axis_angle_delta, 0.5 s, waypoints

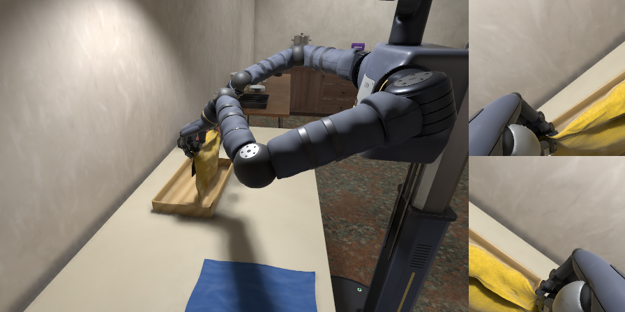R 617 -224 1017, 6 0 -100, 100 0 6, 0, tips 15 39 123, 22 49 125, 2 46 125, -13 47 122, -27 49 109. L 616 8 1010, 6 0 -100, -100 0 -6, 0, tips 14 -40 124, 23 -51 126, 4 -50 125, -13 -47 122, -28 -49 109. Base. Camera 302 801 1409, 19 -88 -44, -98 -21 -1

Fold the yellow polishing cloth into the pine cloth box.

right position: 1.4 0.0 -1.2; thumb: 0.3 2.4 -1.1; index: -0.3 -1.7 -0.8; middle: 0.2 -0.7 -0.4; ring: 0.0 0.1 0.0; little: 0.0 0.0 0.0
left position: 1.3 0.1 -1.3; thumb: 0.5 -2.9 -1.4; index: -0.4 1.7 -0.8; middle: 0.1 0.8 -0.5; ring: 0.0 -0.1 0.0; little: 0.0 0.0 0.0
base: 0.0 0.0 0.0
